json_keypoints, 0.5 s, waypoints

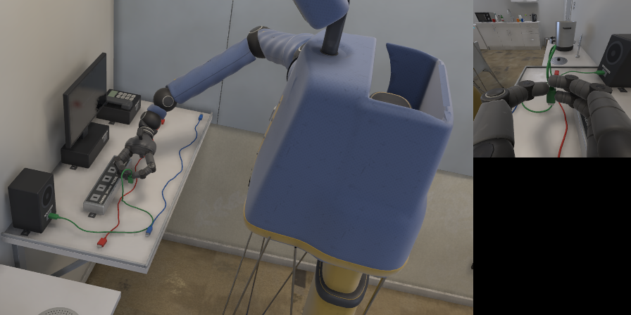R 615 -166 124, -10 95 -30, 99 9 -7, 3, tips 0 -17 159, 15 2 159, -15 15 161. Base. Camera 26 1228 1289, 14 -81 -57, -96 -25 13
{"arm": {"points": [627.6, -280.1, 160.1, 603.7, -167.2, 125.3, 626.5, -165.2, 123.7], "thumb": [0.0, -16.6, 159.3], "index": [15.2, 2.5, 159.1], "middle": [-15.2, 15.3, 161.2]}, "base": [0.0, 0.0, 0.000]}

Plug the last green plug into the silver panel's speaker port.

{"arm": {"points": [729.7, -279.5, 130.8, 707.2, -161.7, 120.1, 727.1, -159.7, 118.9], "thumb": [0.0, 6.0, 144.0], "index": [15.2, -14.1, 148.0], "middle": [-15.2, -5.4, 149.6]}, "base": [0.0, 0.2, 0.000]}
